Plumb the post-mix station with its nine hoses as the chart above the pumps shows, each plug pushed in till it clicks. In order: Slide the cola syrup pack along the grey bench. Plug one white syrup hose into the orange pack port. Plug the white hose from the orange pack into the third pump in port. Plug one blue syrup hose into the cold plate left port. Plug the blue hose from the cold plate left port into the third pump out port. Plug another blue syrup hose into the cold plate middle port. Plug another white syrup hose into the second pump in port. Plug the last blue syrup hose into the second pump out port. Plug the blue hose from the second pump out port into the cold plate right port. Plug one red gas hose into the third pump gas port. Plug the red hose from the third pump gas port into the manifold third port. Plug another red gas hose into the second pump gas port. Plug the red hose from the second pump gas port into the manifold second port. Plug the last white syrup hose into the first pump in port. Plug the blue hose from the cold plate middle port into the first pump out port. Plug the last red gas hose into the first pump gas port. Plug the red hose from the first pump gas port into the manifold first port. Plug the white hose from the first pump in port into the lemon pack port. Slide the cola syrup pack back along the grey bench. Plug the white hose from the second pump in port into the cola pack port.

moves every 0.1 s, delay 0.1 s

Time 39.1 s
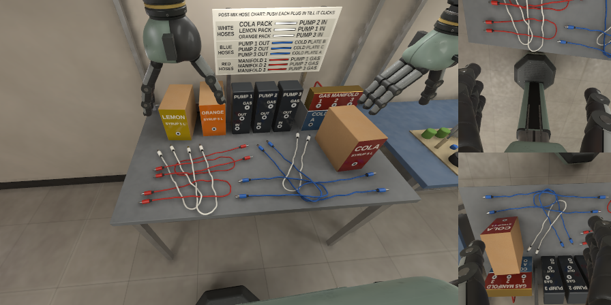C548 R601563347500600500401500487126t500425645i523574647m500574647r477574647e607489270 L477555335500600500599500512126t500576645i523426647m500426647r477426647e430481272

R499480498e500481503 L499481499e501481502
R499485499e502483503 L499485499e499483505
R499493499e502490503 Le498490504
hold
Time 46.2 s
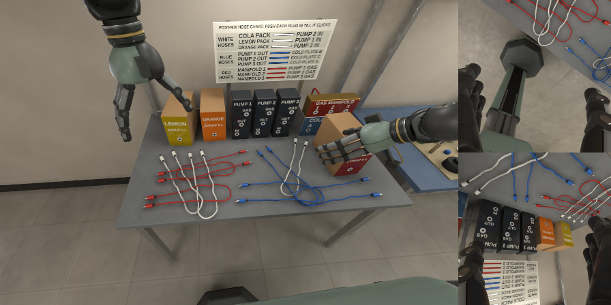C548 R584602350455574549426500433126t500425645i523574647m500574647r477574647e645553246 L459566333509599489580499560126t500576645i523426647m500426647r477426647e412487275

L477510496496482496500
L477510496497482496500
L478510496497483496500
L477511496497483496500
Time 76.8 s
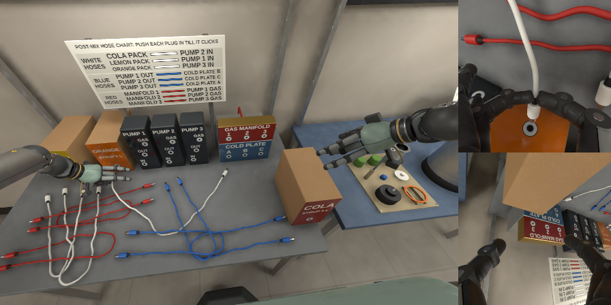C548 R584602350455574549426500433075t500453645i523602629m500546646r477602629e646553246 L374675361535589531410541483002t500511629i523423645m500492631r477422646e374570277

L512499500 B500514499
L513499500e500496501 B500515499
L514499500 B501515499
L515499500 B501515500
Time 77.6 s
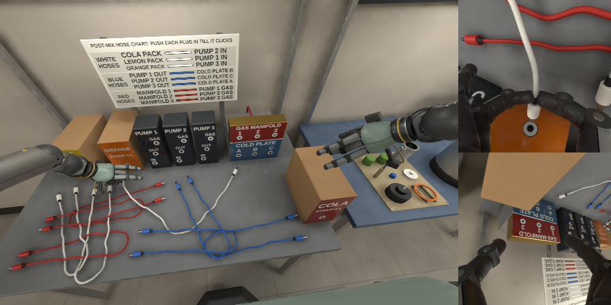C548 R584601350455574549426500433075t500453645i523602629m500546646r477602629e646553246 L386674362535589531410541483002t500511629i523423645m500492631r477422646e373568276

L514499500 B500513500
L512499500 B500512500
L511499500 B500511500
L508499500 B500509500
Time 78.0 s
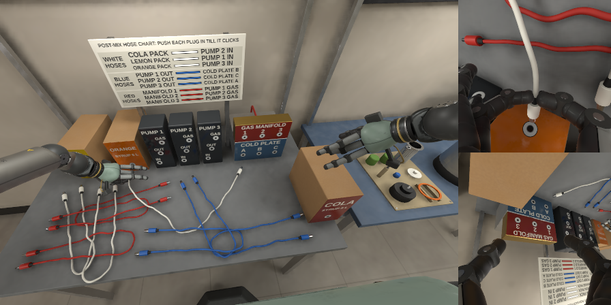C548 R584601350455574549426500433075t500453645i523602629m500546646r477602629e646553246 L391674363535588531411541483002t500511629i523423645m500492631r477422646e373568276

L506499499 B500507500
L505499499 B500504500
hold
hold
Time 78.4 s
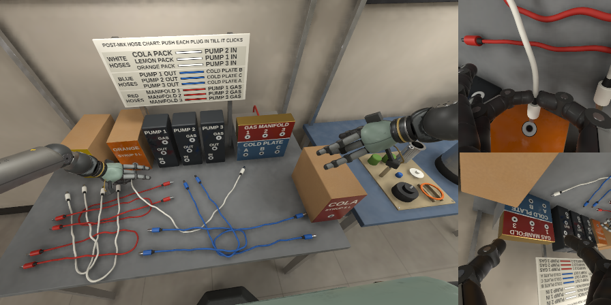C548 R584601350455574549426500433075t500453645i523602629m500546646r477602629e646553246 L394674363535588531411541483002t500511629i523423645m500492631r477422646e373568276

L501499500
L499499505499502500500
L497499510498504500500
L496499513498504500500
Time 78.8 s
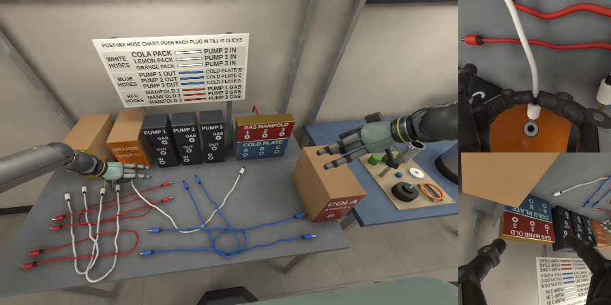C548 R584601350455574549426500433075t500453645i523602629m500546646r477602629e645553246 L393674365536589529410541484002t500511629i523423645m500492631r477422646e374569278

L497499512498503500500
L498497511499502500500
L499497508500501500500
L499498506
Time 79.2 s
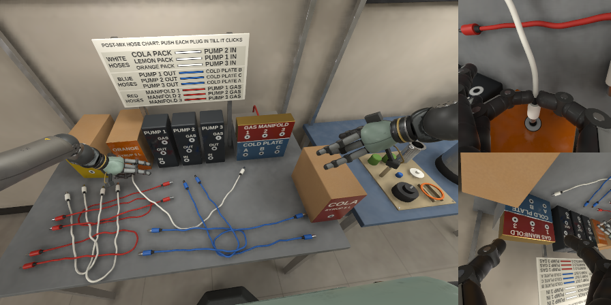C548 R584602350455574549426500433075t500453645i523602629m500546646r477602629e645553245 L392674370537589526410541487002t500511629i523423645m500492631r477422646e380570285

L499499505501501500500
L498500505
L499499506t500488493m500519487
L500498508t500486491m500522484r500500499
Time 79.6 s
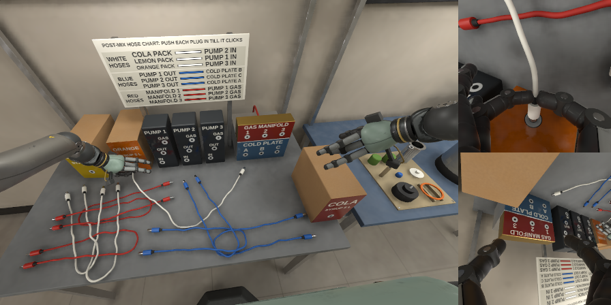C548 R584601350455574549426500433075t500453645i523602629m500546646r477602629e645553246 L392674373537589526410541488002t500511629i523423645m500492631r477422646e383571288

L500497509t500485490m500525481
L500498509t500483488m500527478
L499496512t500481486m500529475
L499496513t500479484m500531472
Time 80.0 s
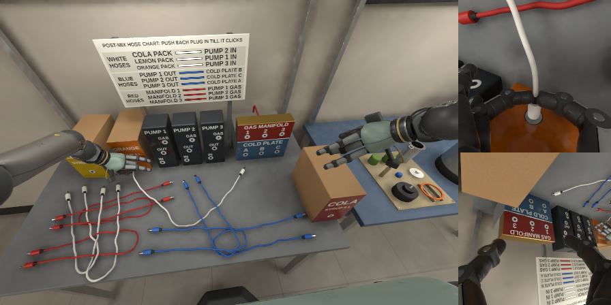C548 R584601350455574549426500433075t500453645i523602629m500546646r477602629e645553246 L392674375537589525410541488002t500511629i523423645m500492631r477422645e387572291

L500495515
L501495512
L501494511
L500495507
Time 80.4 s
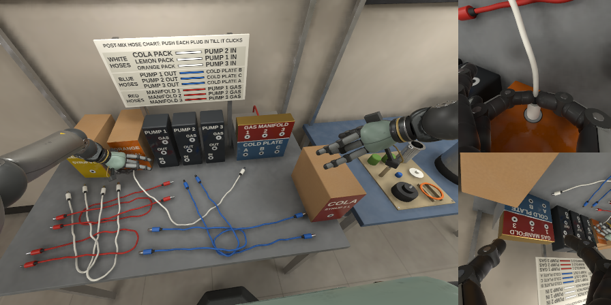C548 R584601351455574549426500433075t500453645i523602629m500546646r477602629e645553247 L391674377537589525410541487001t500511628i523423645m500492631r477422645e391573294

L501496503
L501497500
L501497499
L501497501
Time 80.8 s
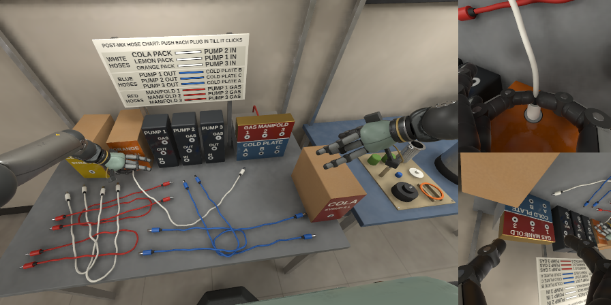C548 R584602350455574549426500433075t500453645i523602629m500546646r477602629e645553246 L391674375537589526410541488001t500511629i523423645m500492631r477422645e388572291

L502497503
hold
hold
hold
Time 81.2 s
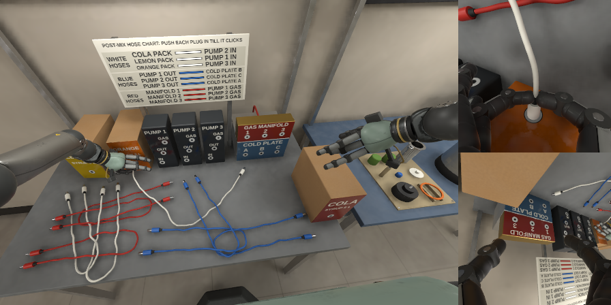C548 R584601350455574549426500433075t500453645i523602629m500546646r477602629e645553246 L392674376537589526410541488001t500511629i523423645m500492631r477422645e388572291

L501498502t500482487i500497499m500528476r500498499
L501498501t500493494i500489494m500514488r500490495
Lt500506501i500479487m500495498r500482490
Lt500511501i500482489m500487500r500483490
Lt500512501i500487491m500486500r500487491
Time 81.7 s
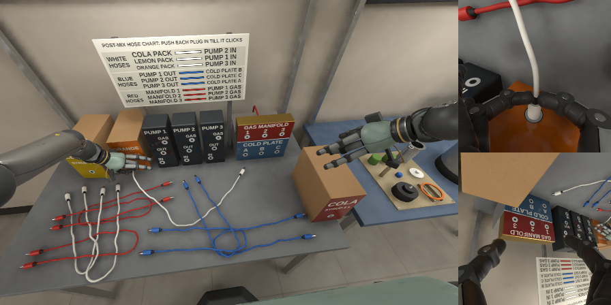C548 R584601350455574549426500433075t500453645i523602629m500546646r477602629e645553246 L392674376537589526410541488005t500514628i523409637m500491629r477410638e388572291

L500498499t500511500i500492494r500490492
L498494492t500505500m500496501
L496488487t500501500
L494483483500500500500t500499500m500501500
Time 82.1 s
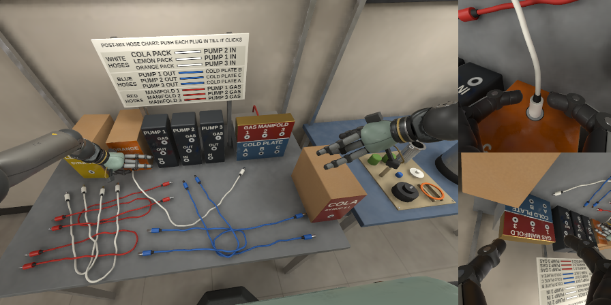C548 R584602350455574549426500433075t500453645i523602629m500546646r477602629e645553245 L391673374537589526410541488028t500524629i523398629m500478631r477398630e386571289

L494481482
L495484484
L497488489
L498494493
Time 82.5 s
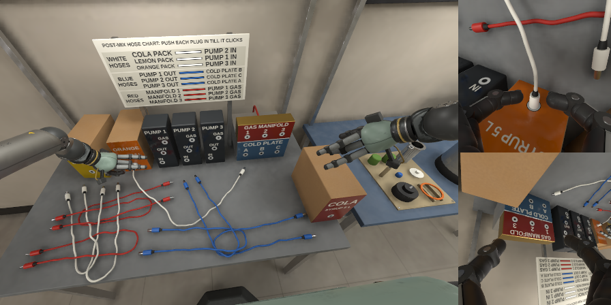C548 R584601350455574549426500433075t500453645i523602629m500546646r477602629e646553246 L389666368537589526410541488026t500523629i523397629m500479630r477398629e377565283

L499497497
hold
hold
L502490491
L507482485500501501500
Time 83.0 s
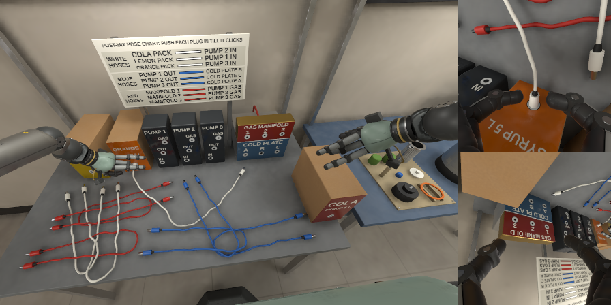C548 R584602350455574549426500433075t500453645i523602629m500546646r477602629e645553245 L389665367537589526410541488026t500523629i523397629m500479630r477398629e375564281

L522482488501504503500
L540489495501506504500
L550496501502506504500e507494511
Re500500503 L553500504502506504500
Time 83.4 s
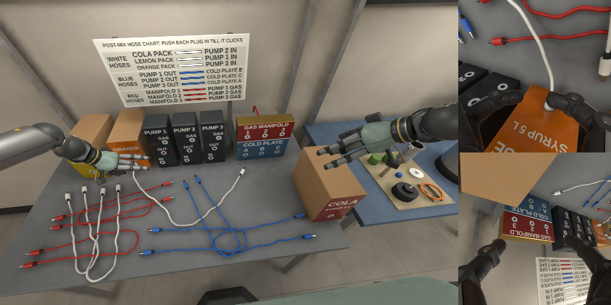C548 R584601350455574549426500433075t500453645i523602629m500546646r477602629e646553246 L398659363535590525408538493026t500523629i523397629m500479630r477398629e372560277

L553501503502507504500
L552502500502507504500
L553500501503507504500
L552501501503507503500e520500521
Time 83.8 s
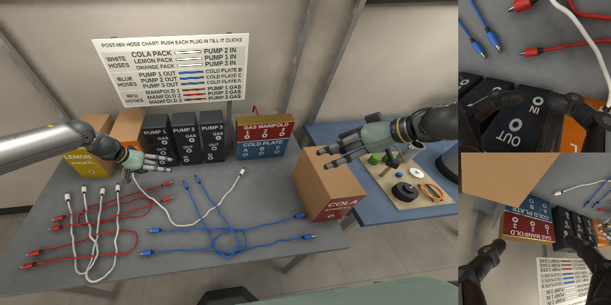C548 R584602350455574549426500433075t500453645i523602629m500546646r477602629e645553245 L421659365532592525405532503026t500523629i523397629m500479630r477398629e376559282

L551501502503507503500
L552502503503507504500
L553502502502507504500
L553501502503507503500
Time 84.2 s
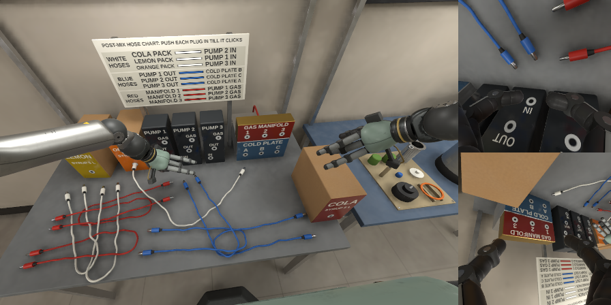C548 R584601350455574549426500433075t500453645i523602629m500546646r477602629e645553246 L444660366529592525405526514026t500523629i523397629m500479630r477398629e385560292

L552500502504507503500e532501521
L551501501503507503500e535501521
L551502502503507503500e539503521
L552504502504507503500e541505519
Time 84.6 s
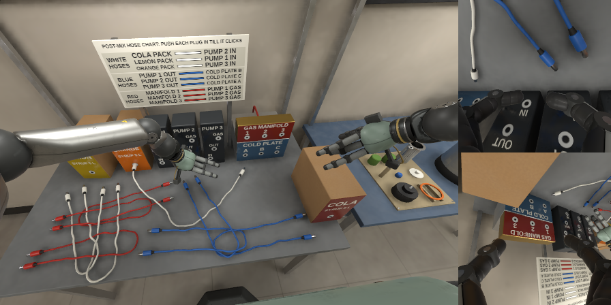C548 R584602350455574549426500433075t500453645i523602629m500546646r477602629e645553245 L467661367527593526406521525026t500523629i523397629m500479630r477398629e399561301

L552503503504507502500
L551503502504507502500
L551501501504507503500
L551502501504507503500
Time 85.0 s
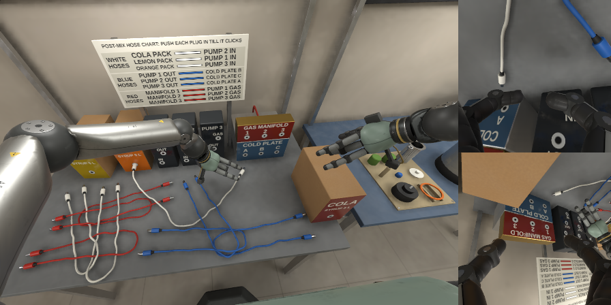C548 R584602350455574549426500433075t500453645i523602629m500546646r477602629e645553245 L489663369527592528408516536026t500523629i523397629m500479630r477398629e416564308

L546509502503506502500
L538518504503505501500e545513504
L523522505
L510518504
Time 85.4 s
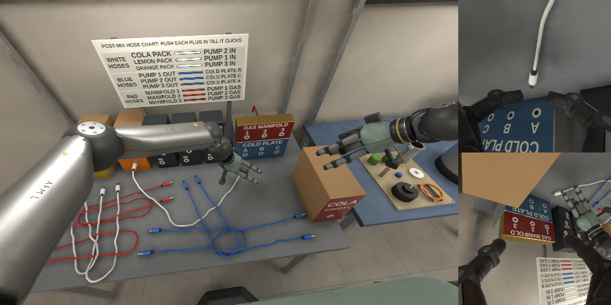C548 R583602350455574549426500433075t500453645i523602629m500546646r477602629e645553245 L509668371526592530411510545026t500523629i523397629m500479630r477398629e435567311

L502510501501500500500
hold
L499499499
hold
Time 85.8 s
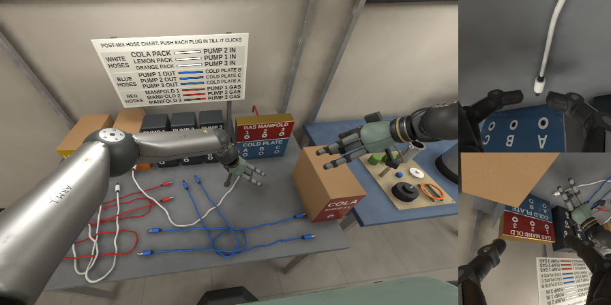C548 R583601350455574549426500433075t500453645i523602629m500546646r477602629e645553245 L512673372526592530412510546026t500523629i523397629m500479630r477398629e440571310

L499501500t500499500m500502500
L499508502500501500500t500496500m500505500
L500515504
L501520505500501499500t500496500
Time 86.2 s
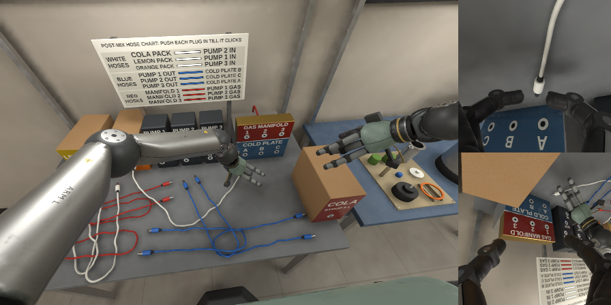C548 R583602350455574549426500433075t500453645i523602629m500546646r477602629e645553246 L512675373526592530412509546023t500522629i523397629m500481630r477398629e441572310

L501520506500502499500t500499499m500503498r500500501
L500518504t500493496i500503502m500513493r500504504
L501513502t500499500i500501500m500500501r500501500
L500507500t500497499i500501500m500504499r500501501
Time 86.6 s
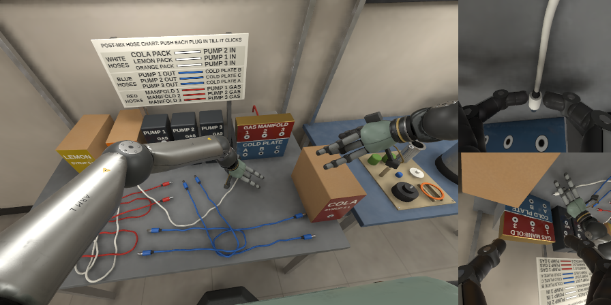C548 R583602350455574549426500433075t500453645i523602629m500546646r477602629e645553245 L513683375527592529413510548014t500518628i523398630m500487628r477397629e447578308

Lt500501502i500498498m500494504r500497498
L499500498
Lt500502503i500499500
Lt500500502i500499500m500501501
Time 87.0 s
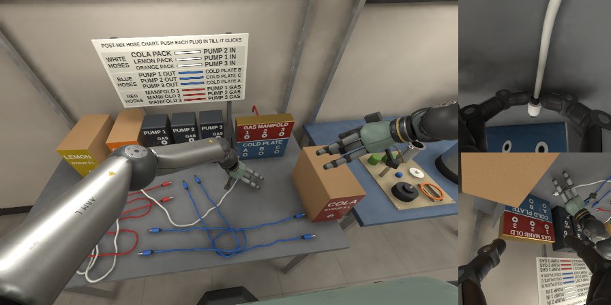C548 R583602350455574549426500433075t500453645i523602629m500546646r477602629e645553246 L513685376527592530413510548012t500516627i523398629m500487630r477399631e449580308

L499501499t500496501m500505500r500499499
L500501500
L501501500t500496501m500505500
L501501500t500502501m500502500
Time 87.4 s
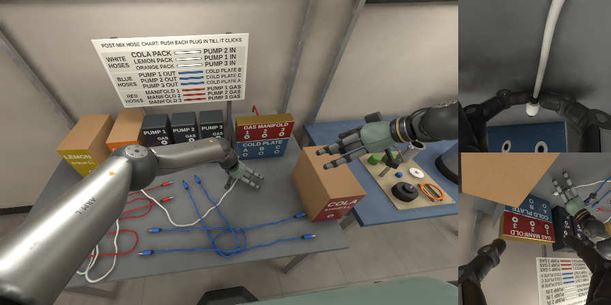C548 R583602350455574549426500433075t500453645i523602629m500546646r477602629e645553246 L513685376527592530413510548007t500513628i523397629m500489631r477399631e449580308

Lt500495497i500502501m500513492r500500499
L500501500t500487492i500504504m500524482r500502502
Lt500481487i500506505m500530473r500505504
Li500506505r500506505
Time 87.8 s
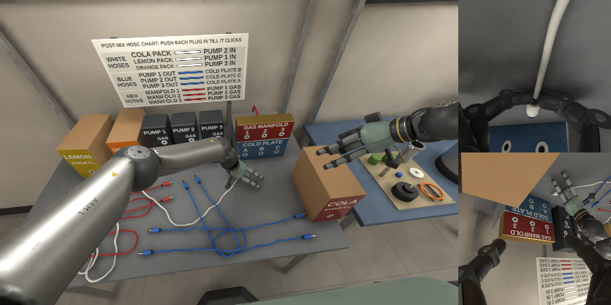C548 R583602350455574549426500433075t500453645i523602629m500546646r477602629e645553246 L513685377527592530413510548003t500512627i523399631m500491630r477401633e450580308

Lt500482488i500506505m500529475r500507505
Lt500482488i500506505r500506505
Li500506505
L499500498i500508506m500530475r500504502
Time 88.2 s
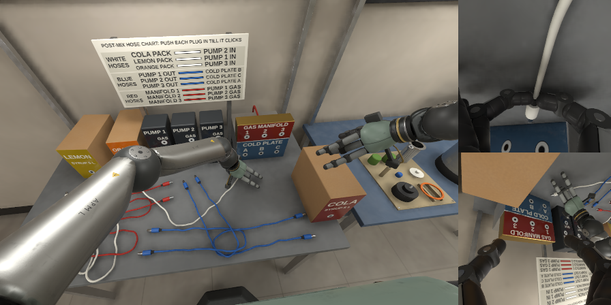C548 R583602350455574549426500433075t500453645i523602629m500546646r477602629e645553246 L514685377527592529413510548002t500511627i523403634m500492629r477408638e451580307

L498498498
L497489498501499501500
L494478499500497501500
L488466497499493500500t500482488m500529476
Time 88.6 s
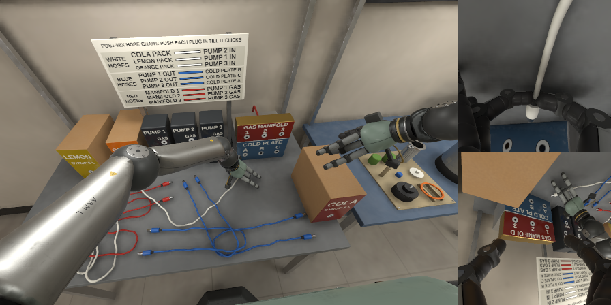C548 R583602350455574549426500433075t500453645i523602629m500546646r477602629e645553246 L513684377527592530413510548001t500511627i523408638m500492630r477416643e449579308

L480460495498489499500t500485491i500503502m500525481r500496498e472473508
L473464494496485499500t500488493i500504502m500520486r500497498
L470475493495483499500t500488493i500502501m500521486r500497498
L469491492495481499500t500486491m500524482r500497498
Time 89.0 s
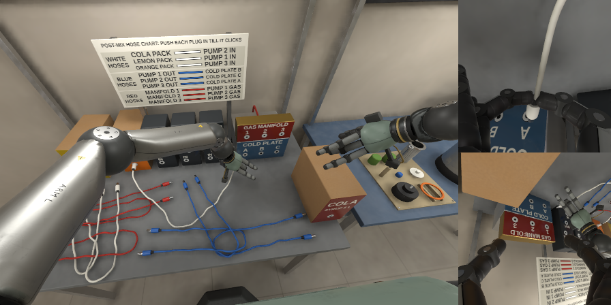C548 R583601350455574549426500433075t500453645i523602629m500546646r477602629e645553245 L506669375523592530407512533002t500511627i523413641m500492630r477415643e437569311

L469504492495482498500t500484489i500502501m500526479r500500499
L469507491496482498500t500484490m500526480r500501501
L468507491496481498500t500487493i500505502m500521485r500504502
L470511493496483497500t500491495i500504502m500517489r500505503
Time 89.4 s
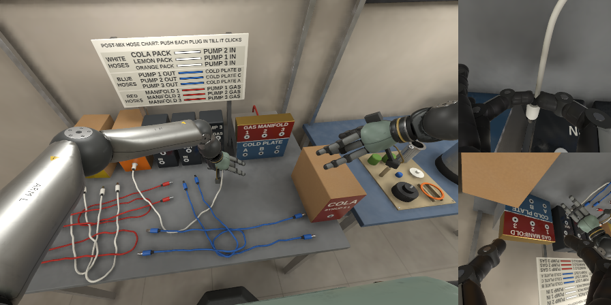C548 R583602350455574549426500433075t500453645i523602629m500546646r477602629e645553245 L492668372517594530401516505002t500511628i523415642m500492631r477414642e426570309

L472517496496485497500i500503502r500499499
L479517506498490498500i500504502r500494496
L488512514499495499500i500502501
L495505510i500499499
